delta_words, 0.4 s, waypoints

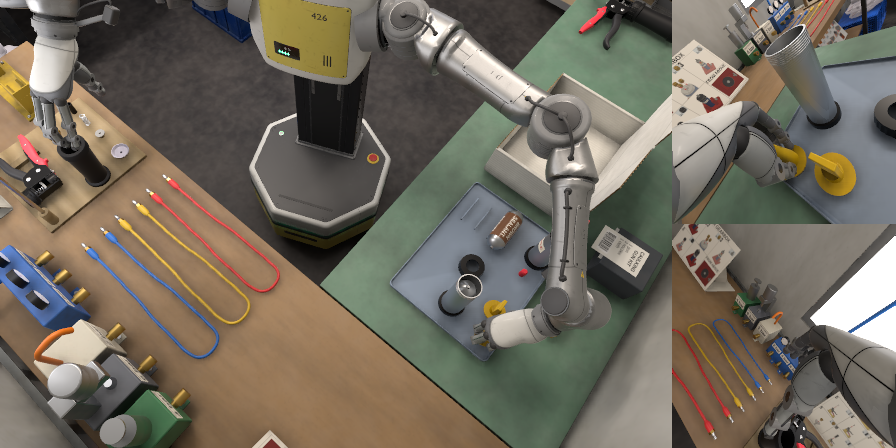R -440 699 524, 0 100 0, -29 0 -96, 104, tips 9 -10 133, 25 112 135, 7 113 135, -11 113 131. L 373 1019 190, 0 100 1, 97 0 25, 18, tips 15 -30 134, 25 -64 135, 7 -65 135, -11 -45 61. Base. Camera 1057, 3 91 41, 100 -3 0

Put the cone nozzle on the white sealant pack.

R right 0 tipaway 0 L left 3 up 77 away 3 ccw 14 close 15t501486496i499506498m500507497r500499499 B500500500
